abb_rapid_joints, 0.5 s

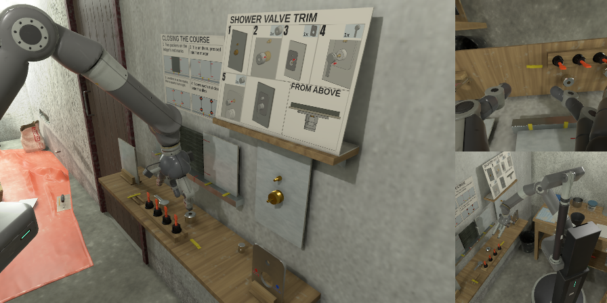R joints -31 31 12 104 -22 43 -86, 498 382 225, 12 10 -99, -56 83 2, 68, tips 0 -47 176, 30 124 158, 0 44 178, -30 124 158. Torso joints 805. Base. Camera 665 -517 749, -2 93 -37, 100 2 0
MoveAbsJ [-31.3,30.8,12.2,104.2,-21.5,42.7,-85.6], vmax, fine, tool0;
g_MoveTo 67.7;
Set_thumb [0.0,-46.7,175.9];
Set_index [30.3,124.2,157.5];
Set_middle [0.0,44.2,178.2];
Set_ring [-30.3,124.2,157.5];
Set_torso [805.0];
Set_base [0.0,0.0,0.0];

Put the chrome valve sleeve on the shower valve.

MoveAbsJ [-44.1,46.5,8.9,90.3,-25.0,38.6,-77.7], vmax, fine, tool0;
g_MoveTo 68.4;
Set_thumb [0.0,-47.0,176.0];
Set_index [30.3,125.1,156.9];
Set_middle [0.0,44.8,178.2];
Set_ring [-30.3,125.1,156.9];
